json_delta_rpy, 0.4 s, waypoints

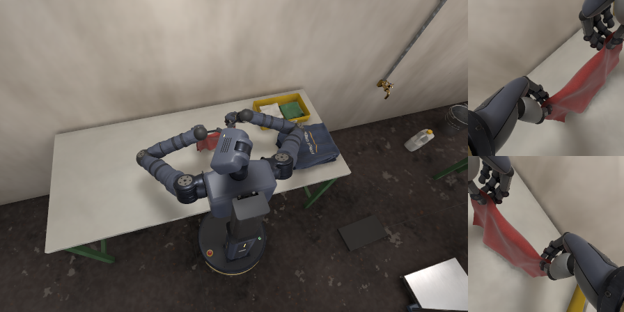R 497 -98 955, 1 0 -100, 90 44 1, 2, tips 16 41 122, 20 59 125, 4 58 124, -13 55 122, -28 57 109. L 458 87 956, 0 0 -100, -100 4 0, 3, tips 16 -41 122, 21 -59 125, 4 -59 124, -12 -55 122, -28 -57 109. Base. Camera -368 184 2170, 47 -18 -87, -28 -96 5

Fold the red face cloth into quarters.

{"right": {"position": {"x": 0.2, "y": 0.4, "z": -0.1}, "rotation": {"roll": -0.1, "pitch": 0.1, "yaw": 0.0}, "grip": 0.00, "thumb": {"thumb_x": -0.1, "thumb_y": 10.2, "thumb_z": -4.1}, "index": {"index_x": -0.2, "index_y": -7.4, "index_z": -2.4}, "middle": {"middle_x": 0.3, "middle_y": -1.8, "middle_z": -0.9}, "ring": {"ring_x": 0.0, "ring_y": -0.1, "ring_z": 0.0}, "little": {"little_x": 0.1, "little_y": 0.0, "little_z": 0.0}}, "left": {"position": {"x": -0.4, "y": -0.4, "z": 0.0}, "rotation": {"roll": 0.0, "pitch": 0.1, "yaw": 0.0}, "grip": 0.00, "thumb": {"thumb_x": 1.3, "thumb_y": -10.2, "thumb_z": -4.1}, "index": {"index_x": -0.4, "index_y": 7.5, "index_z": -2.4}, "middle": {"middle_x": 0.1, "middle_y": 2.5, "middle_z": -1.0}, "ring": {"ring_x": 0.0, "ring_y": 0.1, "ring_z": 0.0}}, "base": {"forward": 0.1, "left": 0.0, "turn_left": 0.0}}
